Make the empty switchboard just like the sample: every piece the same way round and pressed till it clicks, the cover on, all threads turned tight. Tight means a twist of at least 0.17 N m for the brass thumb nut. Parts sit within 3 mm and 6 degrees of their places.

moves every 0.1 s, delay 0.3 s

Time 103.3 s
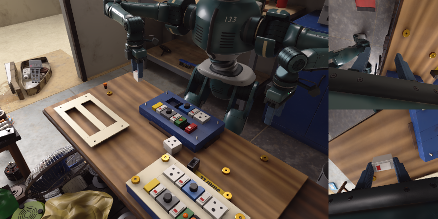C538 R471638492500600501556500417044e438585561 L589636412500600500426500433056e662584431

R535500474499461500500
R535500474500461500500
R535500473500461500500
R535500473500461499500
R535501474500462499500
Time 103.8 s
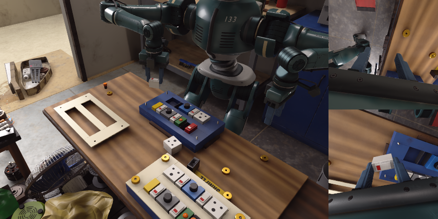C538 R490638477499600500597501478044e439582535 L589636413500600500426500433056e662584430

R534503474499462500500e523499462
R529506477499465500500
R523509482499471500500
R514511490500482500500
R506510496500492500500
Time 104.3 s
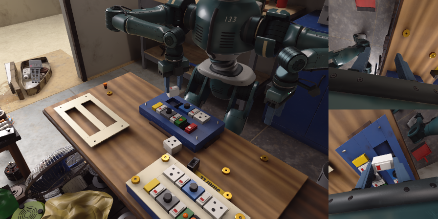C538 R508639461500600500587500549044e450583510 L589636412500600500426500433056e662584430

R501506499
hold
hold
hold
R500504500
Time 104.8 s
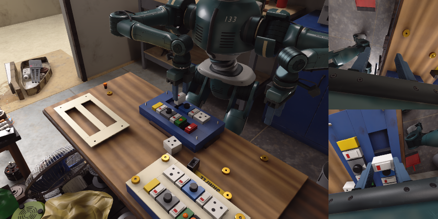C538 R513643457500600500573500568044e455585503 L589636413500600500426500433056e662584431

R500509501
R500510501
R500508500
R500507500
R500507500
R500506500
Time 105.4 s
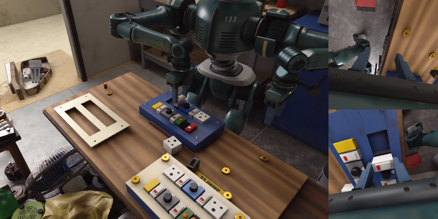C538 R513647457500600500574500568044e455587503 L589636412500600500426500433056e662584431

R500505500
R500503500
R500502500
hold
hold
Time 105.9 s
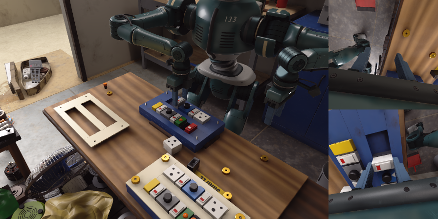C538 R513650457500600500574500568044e455589503 L589636413500600500426500433056e662584431

R500506500
R500510500
R500513500
R500514500
R500515500
R500518500
R500518500
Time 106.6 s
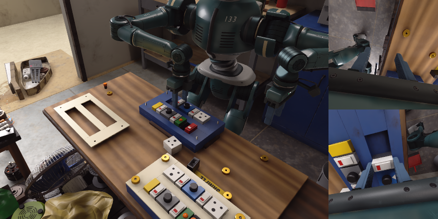C538 R513652457500600500574500568044e455590503 L589636413500600500426499433056e662584431

R500514500
R500507500
R500500500
R500498500
hold
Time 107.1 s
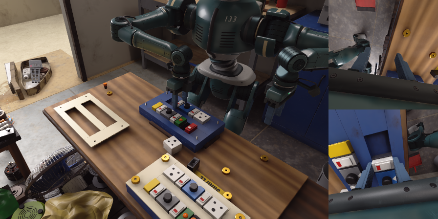C538 R513653457500600500574500568044e455591503 L589636413500600499426499433056e662584431

hold
hold
R500498500500500500512
hold
hold
hold
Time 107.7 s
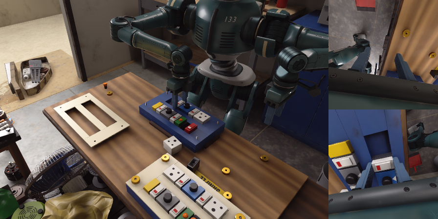C538 R513653457500600500574500568044e455591503 L589636412500600500426500432056e662584431

R500500501 L499500499500500500496
R500494501 L493500497
R499486501500500500476 L485500494500499500500
R493476503 L473501488500497500500
R485470507 L461501481500496500500
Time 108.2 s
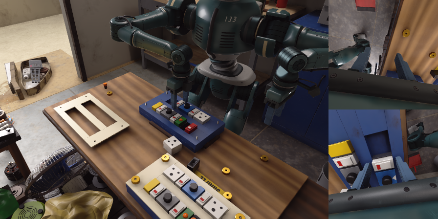C538 R513653457500600500574500568056e455590503 L589636412500600500426500433055e662584430

R469477516 L452500478500497500500e451472472
R456490523 L448500477500497500500e447474475
R450497527 L446500476499496500500
R450499527 L447500476499496500500
R450500526 L447500476500497501500
